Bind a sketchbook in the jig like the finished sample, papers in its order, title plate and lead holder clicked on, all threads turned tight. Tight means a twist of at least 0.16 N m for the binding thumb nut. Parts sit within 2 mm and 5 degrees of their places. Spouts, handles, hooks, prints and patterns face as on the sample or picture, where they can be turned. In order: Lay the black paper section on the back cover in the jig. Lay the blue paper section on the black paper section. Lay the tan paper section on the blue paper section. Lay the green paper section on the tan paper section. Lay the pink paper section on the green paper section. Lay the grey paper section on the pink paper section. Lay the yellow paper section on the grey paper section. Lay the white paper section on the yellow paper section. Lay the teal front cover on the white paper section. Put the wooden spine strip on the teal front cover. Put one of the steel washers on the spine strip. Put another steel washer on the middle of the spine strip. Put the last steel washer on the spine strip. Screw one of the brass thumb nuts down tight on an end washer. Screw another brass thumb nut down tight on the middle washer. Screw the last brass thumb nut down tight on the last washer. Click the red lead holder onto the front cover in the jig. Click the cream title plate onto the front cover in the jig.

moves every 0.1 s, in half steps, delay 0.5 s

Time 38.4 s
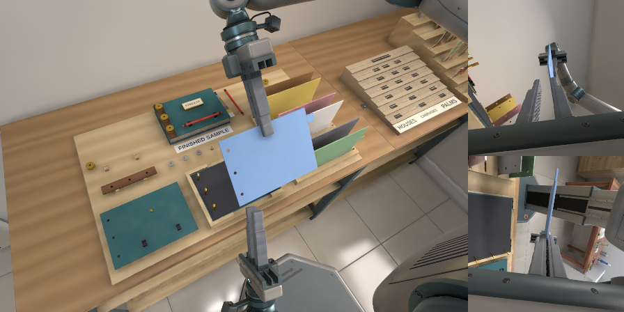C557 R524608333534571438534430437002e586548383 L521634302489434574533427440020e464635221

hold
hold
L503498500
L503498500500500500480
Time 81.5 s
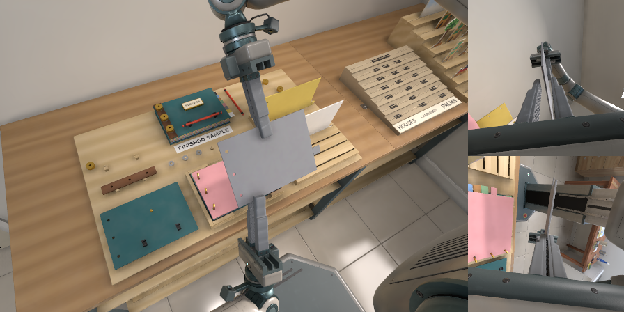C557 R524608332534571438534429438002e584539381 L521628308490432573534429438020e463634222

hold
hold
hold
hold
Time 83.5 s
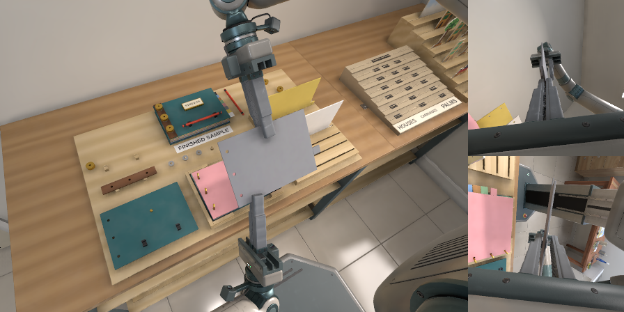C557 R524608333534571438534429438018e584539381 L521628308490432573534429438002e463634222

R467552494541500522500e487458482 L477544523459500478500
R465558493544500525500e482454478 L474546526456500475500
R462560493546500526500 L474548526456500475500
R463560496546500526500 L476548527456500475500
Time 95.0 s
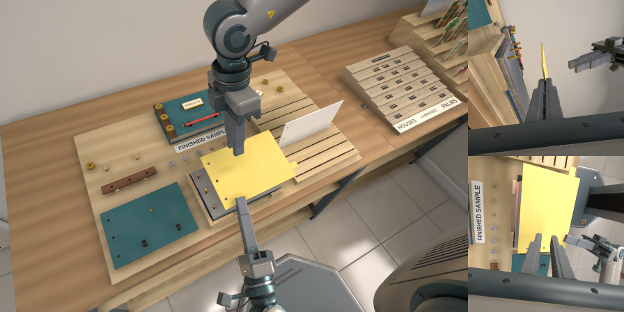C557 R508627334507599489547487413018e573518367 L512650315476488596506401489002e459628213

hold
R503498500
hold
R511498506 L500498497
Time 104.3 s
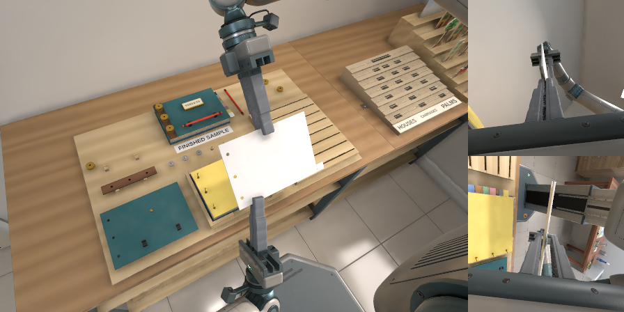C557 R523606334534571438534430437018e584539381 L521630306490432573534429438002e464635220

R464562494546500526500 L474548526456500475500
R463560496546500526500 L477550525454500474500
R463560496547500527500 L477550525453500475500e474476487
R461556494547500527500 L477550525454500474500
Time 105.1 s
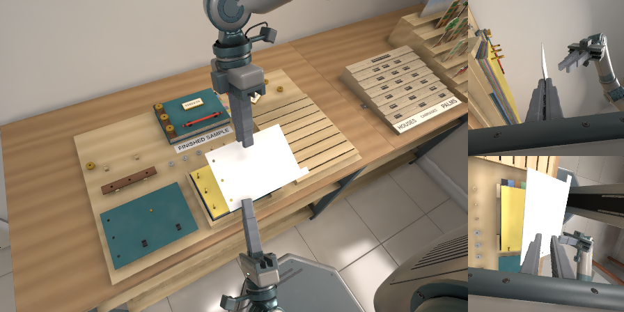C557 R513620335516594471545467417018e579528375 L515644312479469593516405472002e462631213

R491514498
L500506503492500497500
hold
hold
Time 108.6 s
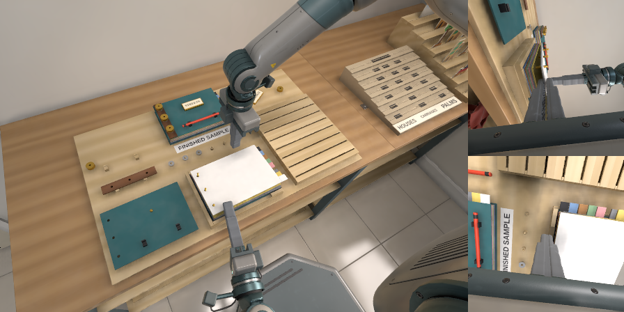C557 R511661361500600500548500412000e578545378 L506657314476508597496400508012e453622210

hold
hold
hold
L505498497
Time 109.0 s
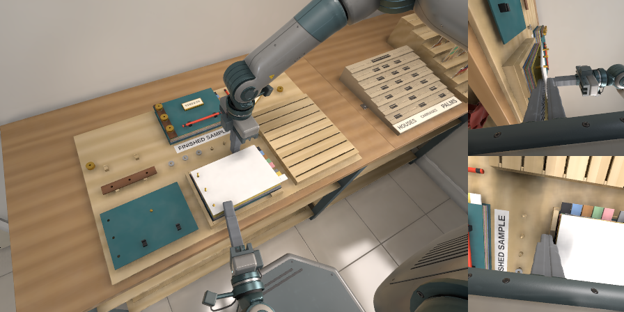C557 R511666361500600500548500412000e578548378 L506657314476509597496400508006e453622210

L507498495
L513498490
L518498487
L522498482
L525498482
L533498488
L541502500502500501500
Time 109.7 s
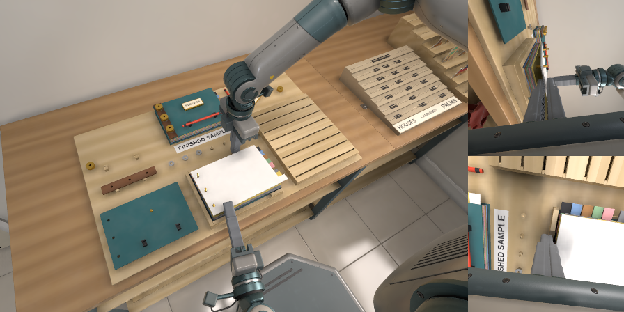C557 R511666361500600500548500412000e578548378 L506657313476509597496400508006e454622209

R503500500 L563506517505500504500e542552531
L582510535508500506500e559572547
L601514547511500506500e577584561
L604518552511500506494e584584562
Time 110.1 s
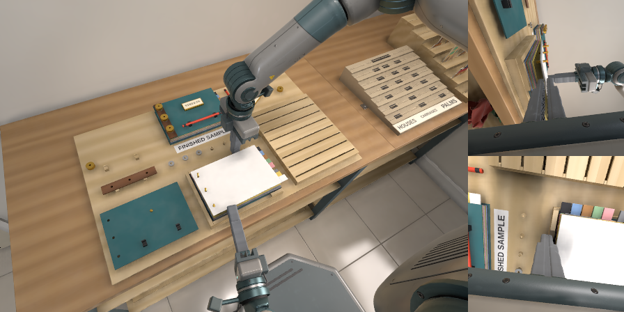C557 R511666361500600500548500412000e578548378 L510657311477509597496400508006e455624208

L591520547509500505500e576568555
L568522539506500505500
R504498495 L540518527
R505498494 L519512518
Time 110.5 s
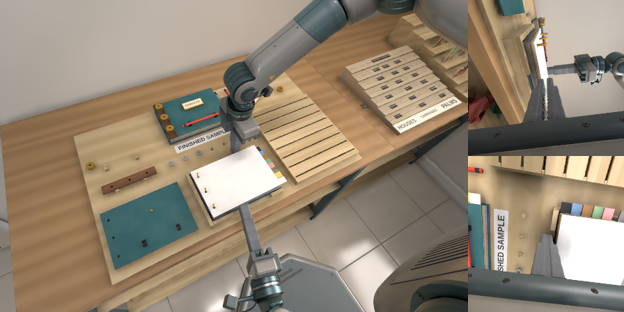C557 R511666361500600500548500412000e578548378 L520659315476505597498400504006e463633214

R506498489 L504506514
R507498488 L499502514
R509498489 L496500512
R507498491 L497498510
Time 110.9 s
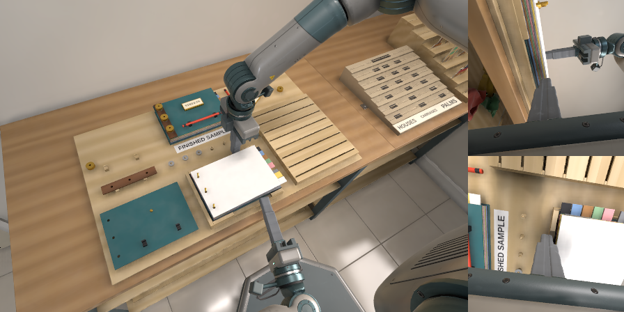C557 R511666361500600500548500412000e578548378 L532662321476500597500400500000e474642221

hold
hold
hold
R503498500 L501498498
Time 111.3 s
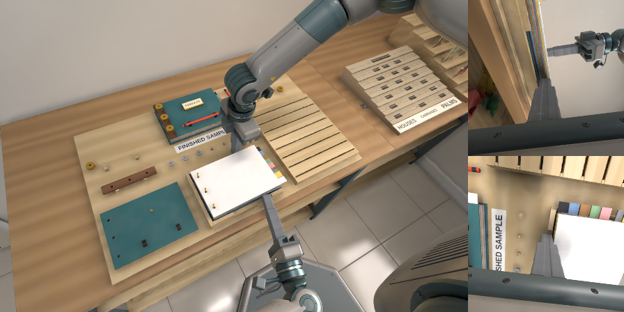C557 R512666359500600500548500412000e578548378 L532663323476500597500400500000e475643222

R500498503 L505496491
R499494504 L508492481
R499486507 L506482469
R502460507 L496462466
R504432511 L481442469e463472479
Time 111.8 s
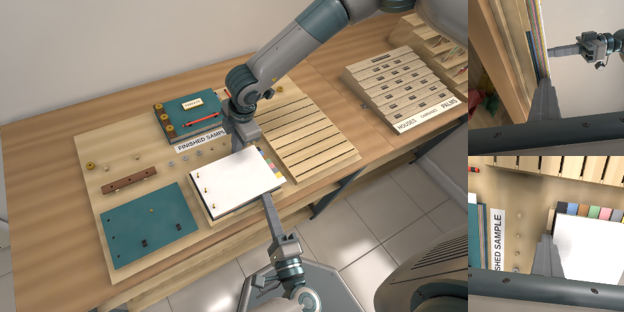C557 R512666359499600501548501412000e578547378 L532663324476500597500400500000e474643222

R513408528 L457430486493502499500
R526400554 L437432506484504500500
R541418584 L413446525473506499500
R551444607 L399464537467508499500
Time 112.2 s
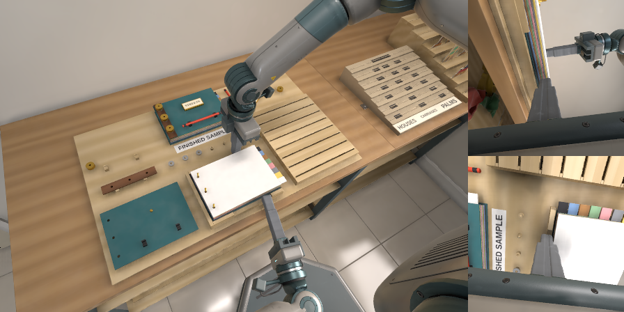C557 R512664360500600500548500412000e578547378 L532661320476500597500400500000e474642220

R559470621 L387478543463508499500e386386511
R561486628 L383486545460510499500e386374514
R562492631 L380488545457510499500e392364516
R561496628 L380490542457510499500e402360511
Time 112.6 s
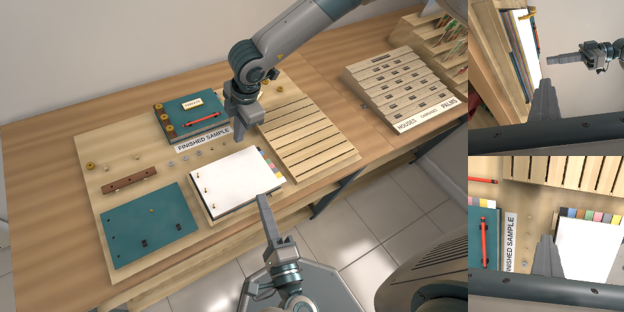C557 R514651366499600500548501412000e585538381 L524652320478507597500400507000e464634218

R554498612 L379490539457508499500e414360508
R546498590 L380492535458506498500e427364505
R531498558 L394498515457502494500
R518498532 L411504490455496489500
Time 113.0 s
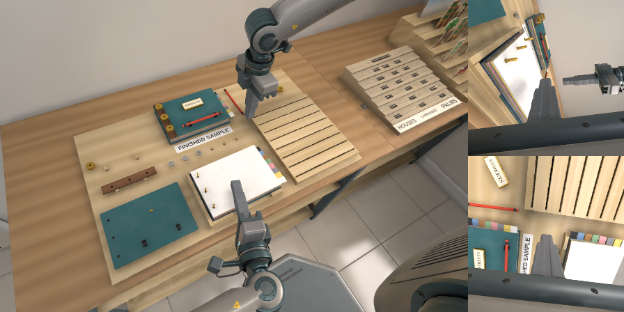C557 R523647385500600500548500412000e598538387 L506649327483527595501404527000e447617220

R510498513 L430512462456490485500
L445518444455484482500
L452522431455482482500
L456522427452480483500
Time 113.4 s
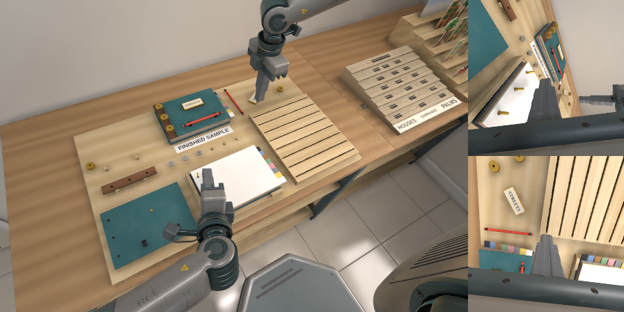C557 R530647400500600500548500412000e606540391 L488649333486547587502412548000e435596220

R503498500 L457522425452480483500
L457522425452480483530
L459522424454480481500
L459522424454480481500
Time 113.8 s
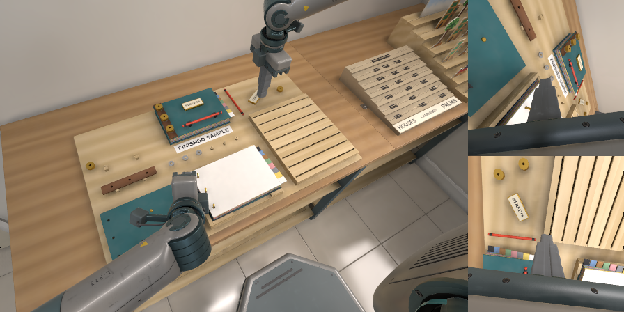C557 R531647402500600500548500412000e606540391 L477651327486567573491426567000e431584218

L460520422454480481500
L460518422454480481500
L461518423454480481500
L461520423455480482500
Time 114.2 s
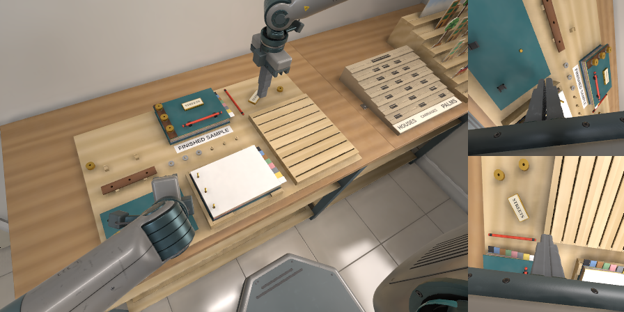C557 R531647402500600500548500412000e606540391 L470655316486584553478446581031e429576215

L463526424455480482500e495482509
L465532426457482484500
L473530440464486487500
L481524457475490490500
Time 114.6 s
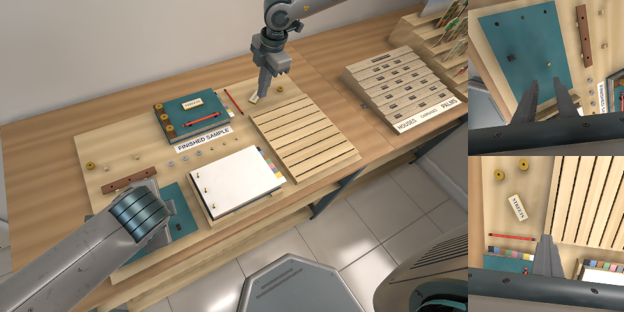C557 R531647402500600500548500412000e606540391 L463658304491595530465469588030e429571213

L492514475484494495500
L497508488
hold
hold
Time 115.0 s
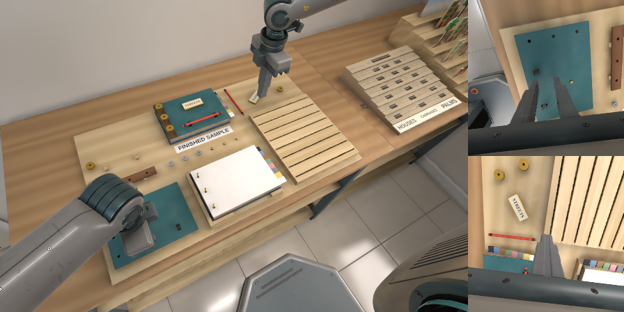C557 R531647402500600500548500412000e606540391 L457663293498600507455493589030e428569214

hold
hold
L501506498
L501514498
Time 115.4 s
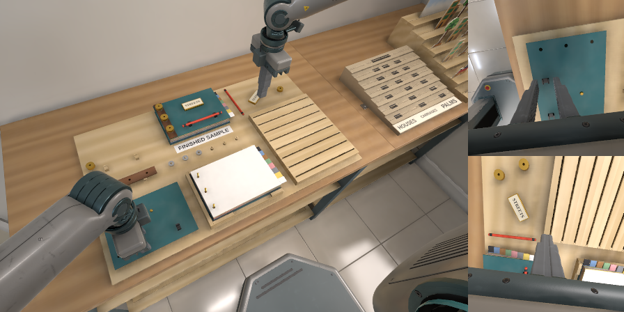C557 R531647402500600500548500412000e606540391 L455665290500600500452500588030e428569215

L501522498
L503522500
L502516501
hold
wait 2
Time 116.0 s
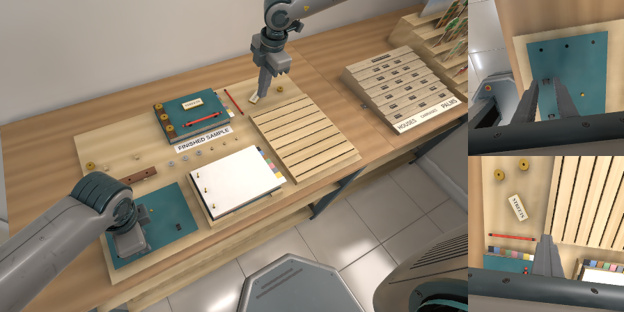C557 R531647402500600500548500412000e606540391 L455667290500600500452500588030e428570215

L504498498500500500470
hold
hold
L501498498
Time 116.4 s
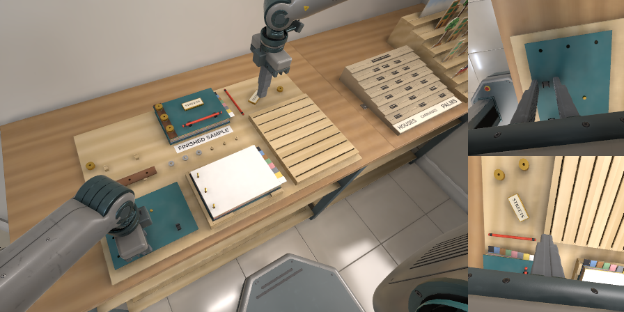C557 R531647402500600500548500412000e606540391 L455669290500600500452500588030e428571216

hold
hold
L503482500
L506462502
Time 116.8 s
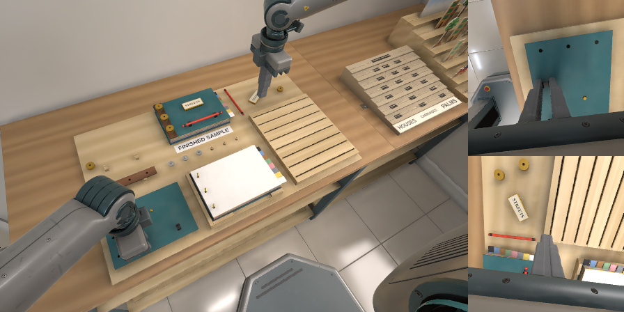C557 R531647402500600500548500412000e606540391 L455669290500600500452500588014e428571216

L520432511
L538410520
L568402534
L592410548
L610436557
L618462563e499522627
L625482564e504528639
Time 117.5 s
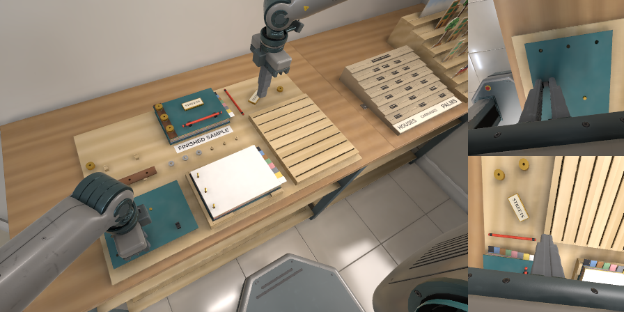C557 R531647402500600500548500412000e606540391 L456664291500600500452500588014e428569216

L627492565e514532646
L627496565e522538648
L627498565e533538651
L627500565e543538652
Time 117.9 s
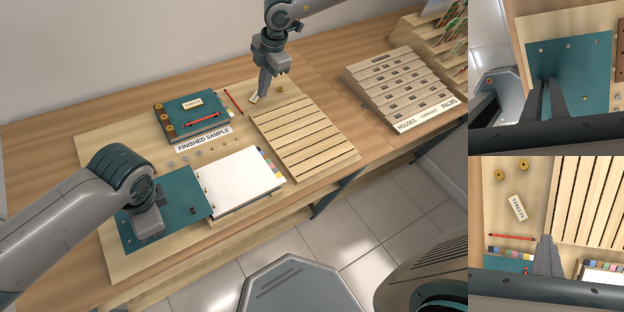C557 R531647402500600500548500412000e606540391 L470651298500600500452500588014e427570229

L627502565503500500500e552538649
L623506564e560536643
L616512559
L594514549
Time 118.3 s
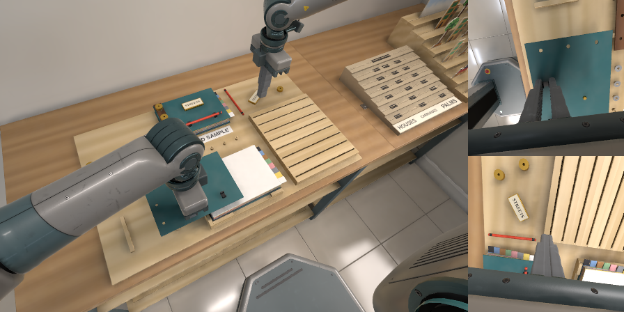C557 R531647402500600500548500412000e606540391 L488650308500600499452500588014e430575251

L569512535
L542506518
L522502507
hold
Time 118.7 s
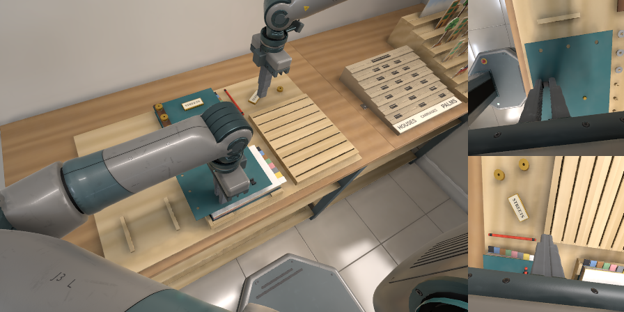C557 R531647402500600500548500412000e606540391 L507651318500600500452500588014e438581274

hold
hold
L497498498
L489500494
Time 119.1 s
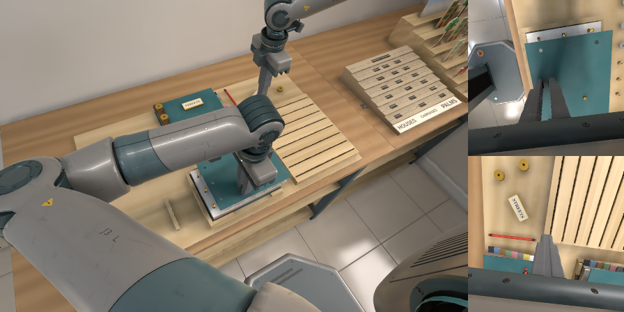C557 R531647402500600500548500412000e606540391 L517653323500600500452500588014e444584282

L478500485
L469500481
L469500481
L475500483499500502500
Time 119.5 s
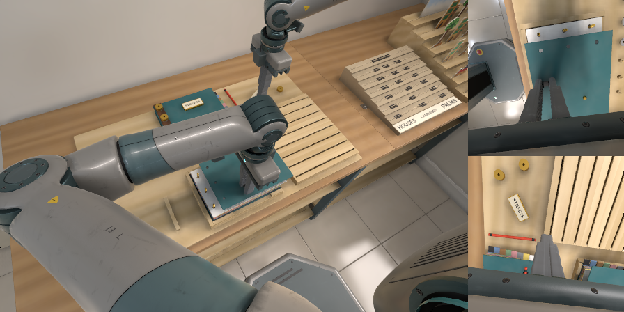C557 R531647402500600500548500412000e606540391 L518653324500600500452500588014e444584283

L486502489
L492504494
L497508498
L500512497
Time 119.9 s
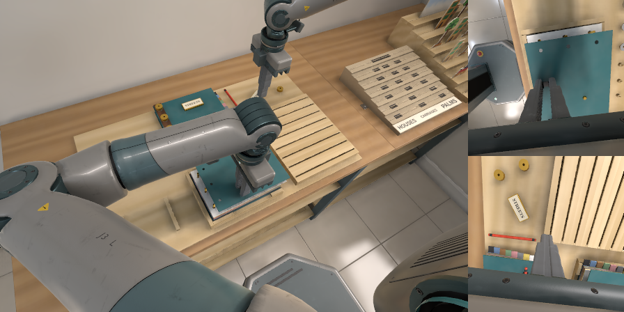C557 R531647402500600500548500412000e606540391 L514653321500600501452500588014e441584278

L501512498
L501510498
hold
hold
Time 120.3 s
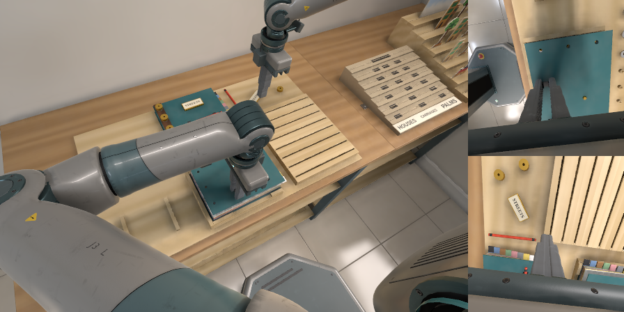C557 R531647402500600500548500412000e606540391 L512654320500600500452500588014e440583276

hold
hold
L504502498
L504506498
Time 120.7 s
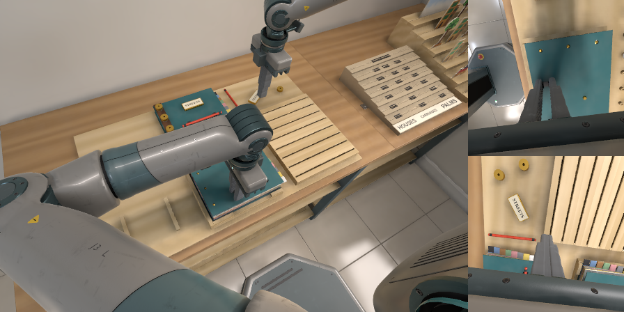C557 R531647402500600500548500412000e606540391 L512656320500600500452500588014e440585276

L504514498
L502518497
L502516497
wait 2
L501500498501500498510
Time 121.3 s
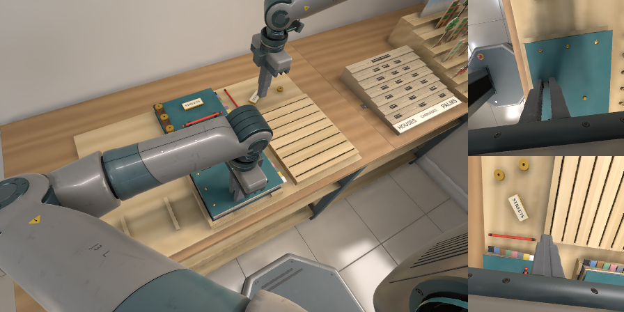C557 R531647402500600500548500412000e606540391 L512657320499600500452500588014e441585276

L501498498500500500509
hold
hold
hold
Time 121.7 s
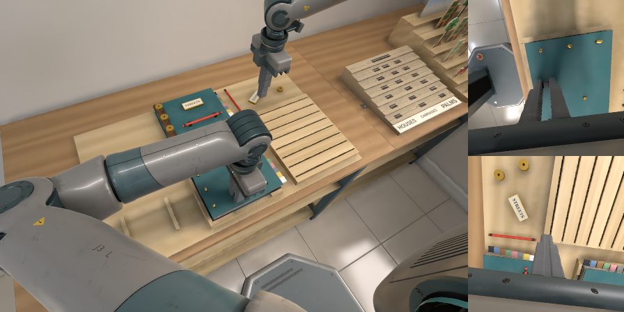C557 R531647402500600500548500412000e606540391 L512660320500600500452500588014e441587275

hold
R502498497 L502500497 B501500500
R506498492 L506500492 B504500500
R508498486 L508500486 B507500500
R510498485 L510498485 B508500500
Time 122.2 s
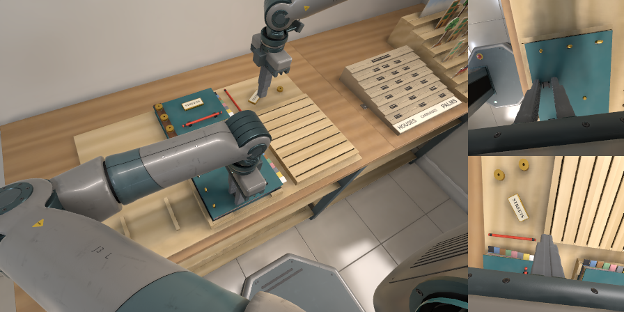C557 R531647402500600500548500412000e606540391 L512660320500600500452500588023e441587275

R508500486 L508498486 B506500500
hold
hold
hold
hold
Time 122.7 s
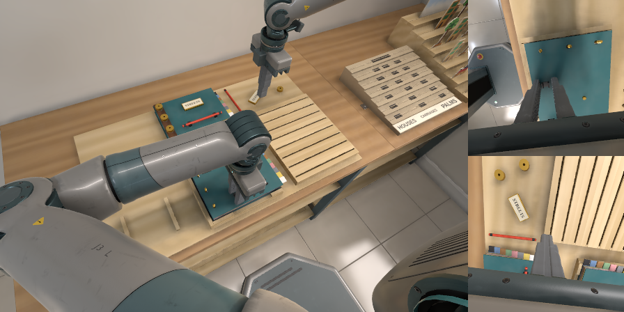C557 R531647403500600500548500412000e606539393 L512660320500600500452500588023e440587277

L502500501
hold
hold
hold
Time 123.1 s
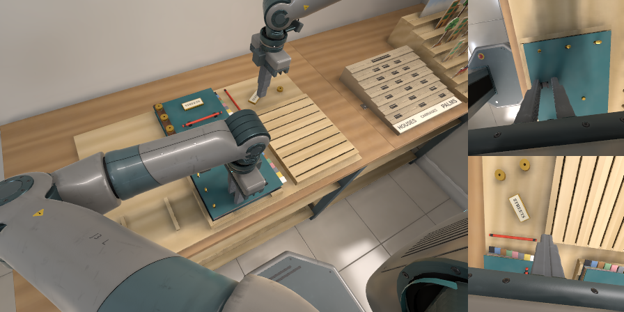C557 R531647402500600500548500412000e606539394 L512660320500600500452500588023e439587277

hold
R503498505500496500500 L496478499
R506498518500490500500 L483460502
R510500536500478500500 L455452508
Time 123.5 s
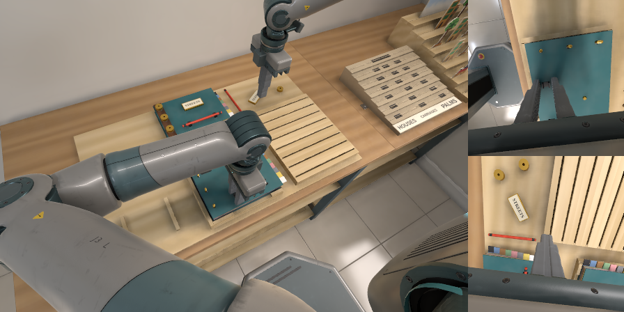C557 R531647402500600500548500412000e606539394 L512660320500600500452500588023e440587277

R513498554500468500500 L429458512
R518498568500458500500 L401472516
R517498578500452500500 L381482521
R519504582500450500500 L369492521
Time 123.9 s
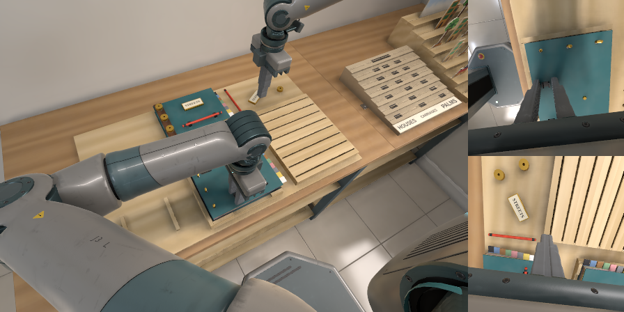C557 R531647403500600500549500413000e606539394 L512659320500600500452500588023e439586277

R520512585502450501538 L363496524500500500517
R521530583502450501500 L362498523
R522546584502450501500 L362498523
R522560584500448500500 L362502523502500501500
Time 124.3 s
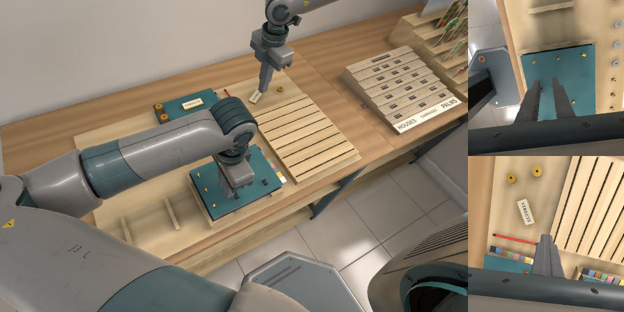C557 R533647411500600500562500422000e608543395 L501653322500600500452500588023e434579269

R520566585502448501500 L362510523
R519570582503450500500 L362528523e492490471
R520570577503452500500 L364544522
R519560563503462500500 L367556522
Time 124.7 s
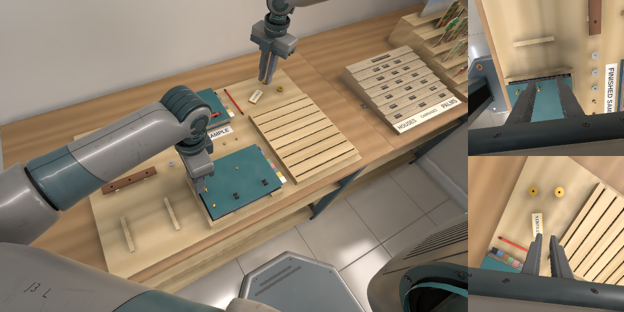C557 R536650424500600500581500441038e609550395 L480652326500600499452501588040e429575258

R515546545502470501500 L376560521
R510528529502482501500 L398552516
L427540511
L458524508
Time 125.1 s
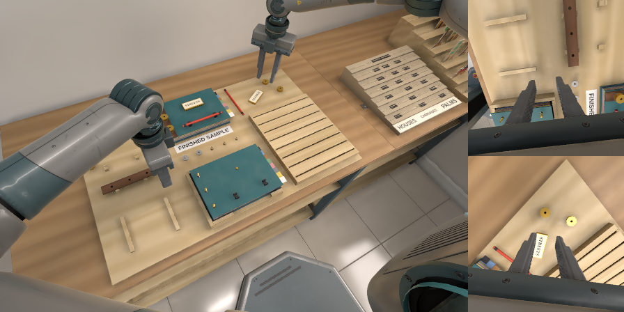C557 R538660437500600499593500464038e605562394 L459655330501600499452501588040e428573252

hold
R504498498
hold
hold
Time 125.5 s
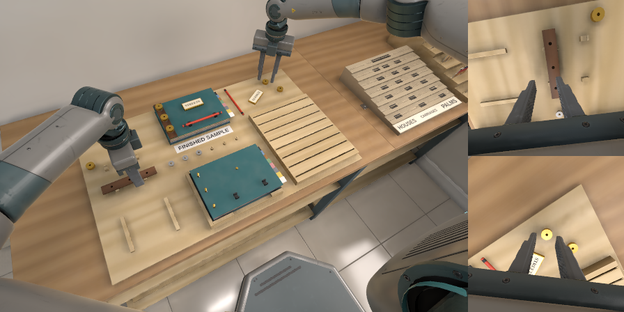C557 R540667444500600499598500479038e601569392 L440664333501600499452501588040e428575252

hold
hold
R502496497
hold
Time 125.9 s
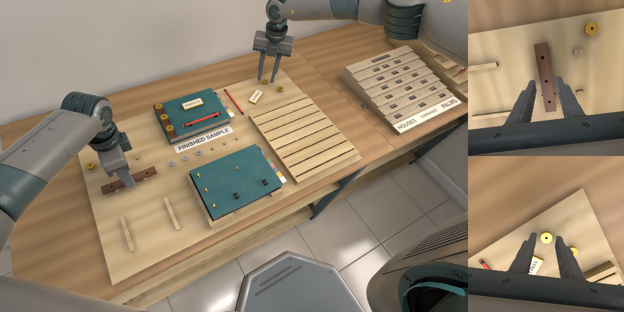C557 R540668445500600500598500480038e601569392 L436666334500600500452500588040e428576252

hold
R504504498 L501506498
R506512499 L501514498
R506522499 L503520500
R503524500 L503522500
L503516500
R502508497
hold
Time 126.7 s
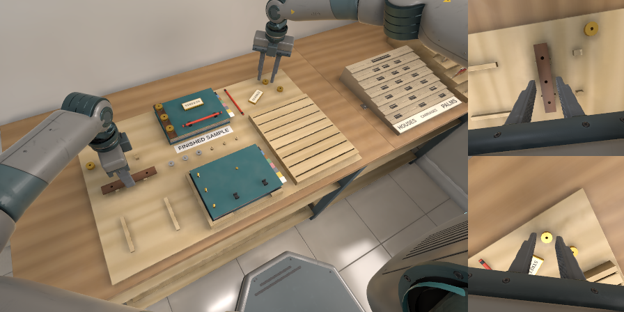C557 R540668445500600500598500480038e601570392 L436667334500600500452500588040e428577252

hold
hold
R504498498500500500462 L503498500500500500460
hold
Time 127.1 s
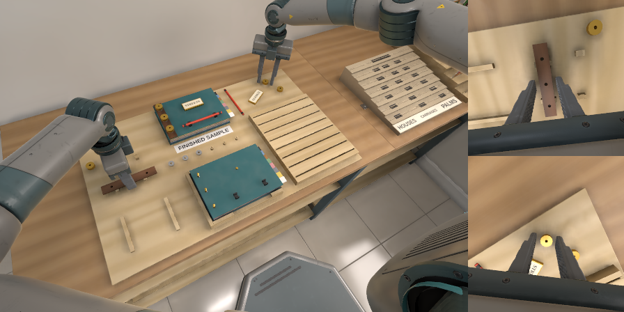C557 R540671445500600500598500480038e599572391 L436670334500600500452500588040e429578253

hold
hold
hold
hold
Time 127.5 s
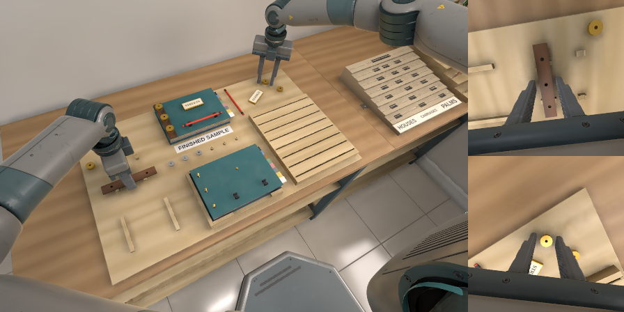C557 R540672445500600500598500480024e600572391 L436670334500600500452500588029e429578253

R503482487500496500500 L507482498500496500500
R504466473500490500500 L514466498500490500500
R505440445500482500500 L524438499500480500500
R510418421500474500500e560410530 L535420497500472500500
R511410396500466500500 L544408496500464500500
R511410381498460499500 L551410494500460500500
